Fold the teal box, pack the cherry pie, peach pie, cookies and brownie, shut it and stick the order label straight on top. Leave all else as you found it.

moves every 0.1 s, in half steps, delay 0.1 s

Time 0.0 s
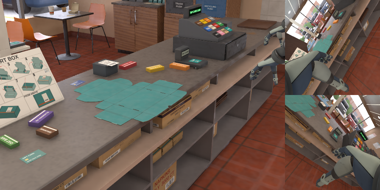C523 R678616696500600500433500574081t513490603i518589604m503590605r489590602e748600648 L629625584501600500567499426081t513510603i518411604m503411605r489410602e703587575

R504500500 L504498500
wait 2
Re504490506 L502500501e499494508
Re508484508 Le499488513
Re511478511 Le498486514
Re512478514 Le499484513
R503500499e515474517 Le498482514
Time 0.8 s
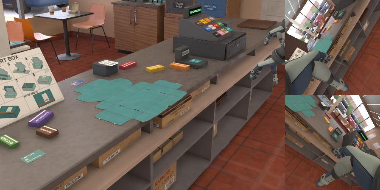C523 R678616696500600500433500574081t513490603i518589604m503590605r489590602e750597649 L629625585501600500567499426081t513510603i518411604m503411605r489410602e703585576

Re516470520 Le497478516
Re519468521 Le497476518
Re520466524 Le496474520
Re520464526 Le496472520
Re519464527 L503500499e493470521
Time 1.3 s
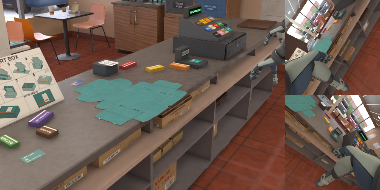C523 R678616696500600500433500574081t513490603i518589604m503590605r489590602e755588654 L629625585501600500567499426081t513510603i518411604m503411605r489410602e703579580

R503502499e516464529 Le491468520
Re516464529 Le491466520
Re514462528 Le490464519
Re512462527 Le488464519
Re509464525 Le486464518
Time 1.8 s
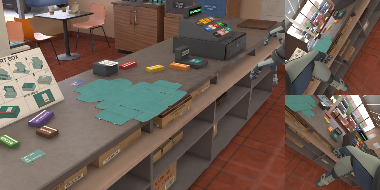C523 R678617696500600500433500574081t513490603i518589604m503590605r489590602e760578661 L629625585501600500567499426081t513510603i518411604m503411605r489410602e701570585

Re507466525 Le486464518
R503498497e505466524 Le485464515
Re503468523 Le483464515
Re504468521 L502500501e481466514
Re502468520 Le479466513
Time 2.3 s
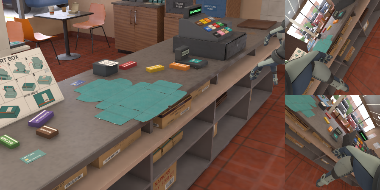C523 R678617696500600500433500574081t513490603i518589604m503590605r489590602e762569667 L629625584501600500567499426081t513510603i518411604m503411605r489410602e698561589

Re500468520 Le478466510
Re499468519 Le478466510
Re497470518 L503498499e476466510
Re497470518 Le475466509
Re497470518 Le473468508
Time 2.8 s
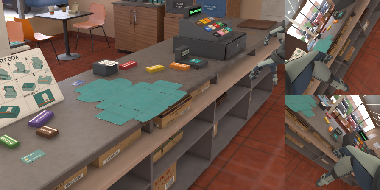C523 R678617696500600500433500574081t513490603i518589604m503590605r489590602e762560672 L629625585501600500567499426081t513510603i518411604m503411605r489410602e693551592

Re496470516 Le473468508
Re495474513 Le474472506
Re495478513 Le476476505
Re495482511 L503498499e479480504
R504496500e496484509 Le481482503
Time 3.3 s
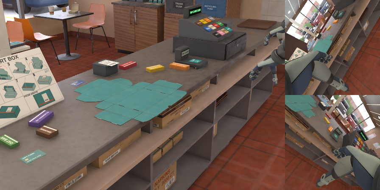C523 R678617696500600500433500574081t513490603i518589604m503590605r489590602e761552676 L629625584501600500567499426081t513510603i518411604m503411605r489410602e686543593

Re497486507 Le483486504
Re495488507 Le486488503
hold
Re496494505 L503496499e490494502
hold
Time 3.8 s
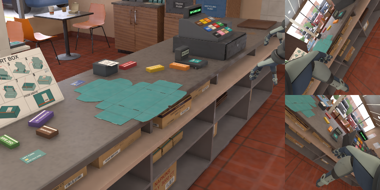C523 R678616696500600500433500574081t513490603i518589604m503590605r489590602e760549677 L629625584501600500567499426081t513510603i518411604m503411605r489410602e682539593

hold
hold
hold
hold
B502504501
B507510503
